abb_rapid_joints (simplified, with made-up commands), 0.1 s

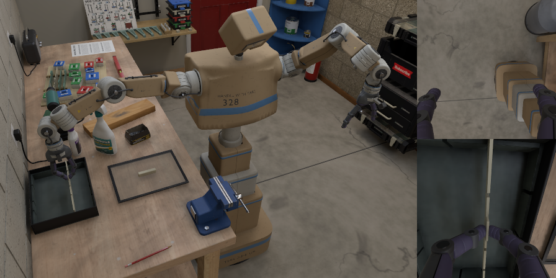R joints -21 109 -51 41 -21 68 -9, 145 -801 958, 11 6 -99, -4 100 6, 0, tips 0 -7 145, 0 7 146. L joints 142 20 -146 68 -82 55 -153, 440 356 1149, 0 0 -100, 0 -100 0, 126, tips 0 75 146, 0 -74 147. Torso joints 501. Base. Camera 1260 -655 1965, -72 30 -63, 37 93 2
T_ROB_R: MoveAbsJ [-20.9,108.7,-51.4,40.9,-20.7,67.6,-9.1], v10, fine, tool0;
T_ROB_R: g_MoveTo 0.0;
T_ROB_R: Set_thumb [0.0,-6.8,145.3];
T_ROB_R: Set_index [0.0,7.1,146.1];
T_ROB_L: MoveAbsJ [142.3,19.8,-146.3,68.0,-82.5,55.2,-152.8], v10, fine, tool0;
T_ROB_L: g_MoveTo 126.1;
T_ROB_L: Set_thumb [0.0,74.5,146.0];
T_ROB_L: Set_index [0.0,-74.1,146.5];
Set_torso [500.7];
Set_base [0.0,0.0,0.0];

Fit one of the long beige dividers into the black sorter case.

T_ROB_R: MoveAbsJ [-21.0,108.3,-51.1,41.0,-20.6,67.2,-9.0], v20, fine, tool0;
T_ROB_R: Set_thumb [0.0,13.8,133.7];
T_ROB_R: Set_index [0.0,-26.6,124.2];
